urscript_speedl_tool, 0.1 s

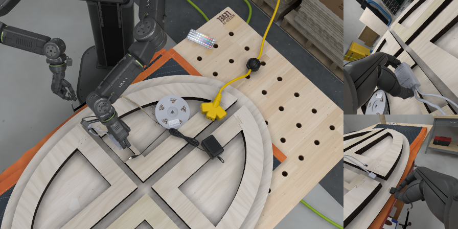R -299 1547 713, 60 75 -28, -61 21 -76, 0, tips 12 31 104, 14 48 105, 5 38 53, -9 36 47, -18 35 43. L -101 1506 525, 2 100 9, -69 -5 72, 61, tips 13 -2 105, 20 -76 105, 6 -76 105, -8 -36 47, -18 -35 42. Camera 1643, 6 92 38, 100 -6 0

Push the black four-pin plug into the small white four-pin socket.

speedl(in_tool([0.000, 0.000, 0.000, 0.00, 0.00, 0.00]), a=5) # right
rq_move(254) # right
set_thumb([0.000, 0.000, 0.000]) # right
set_index([0.000, 0.000, 0.000]) # right
set_middle([0.000, 0.000, 0.000]) # right
set_ring([0.000, 0.000, 0.000]) # right
set_little([0.000, 0.000, 0.000]) # right
speedl(in_tool([0.024, 0.061, 0.020, 0.04, -0.04, 0.58]), a=5) # left
rq_move(110) # left
set_thumb([0.000, 0.000, 0.000]) # left
set_index([0.000, 0.000, 0.000]) # left
set_middle([0.000, 0.000, 0.000]) # left
set_ring([0.000, 0.000, 0.000]) # left
set_little([0.000, 0.000, 0.000]) # left
